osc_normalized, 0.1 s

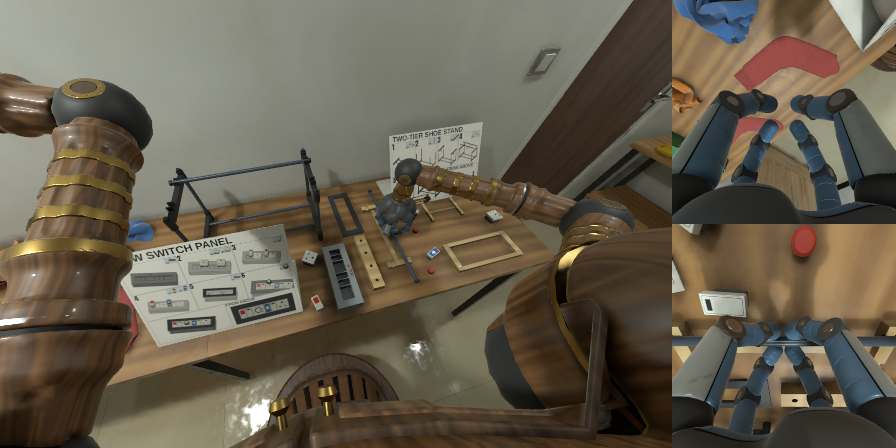R 580 -348 825, 0 0 -100, -73 68 0, 17, tips 0 -20 177, 17 -2 177, -2 17 177, -18 2 177. L 512 660 1149, 0 0 -100, 0 -100 0, 30, tips 0 25 179, 25 0 179, 0 -25 179, -25 0 179. Base. Head -13 51. Camera 111 -18 1533, 60 -14 -78, -23 -97 0

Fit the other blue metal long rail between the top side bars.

[0.001, 0.002, 0.040, 0.000, 0.000, 0.000, 0.98, 0.000, 0.000, 0.000, 0.000, 0.000, 0.000, 0.006, 0.002, 0.001, -0.004, -0.008, 0.003, 0.000, 0.000, 0.000, 0.000, 0.000, 0.000, 0.69, 0.000, 0.000, 0.000, 0.000, 0.000, 0.000, 0.000, 0.000, 0.000, 0.000, 0.000, 0.000, 0.000, 0.000, 0.000, 0.000, 0.000]
